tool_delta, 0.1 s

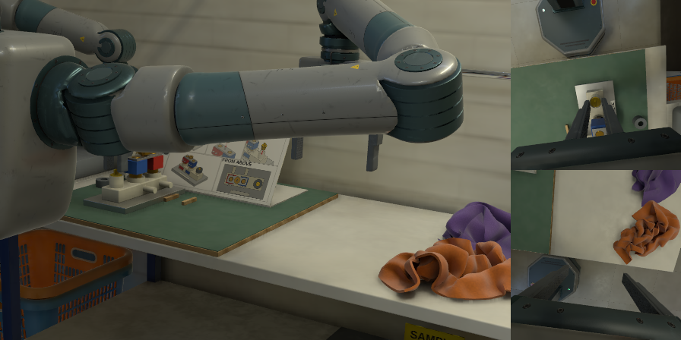R 143 275 1298, 0 100 0, 86 0 -51, 128. L -292 390 1677, 0 100 0, -87 0 50, 27. Base. Camera 495, 1 23 97, 100 -4 0

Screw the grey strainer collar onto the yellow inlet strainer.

R500500500500500500500 L484519467500500480535 B500500500
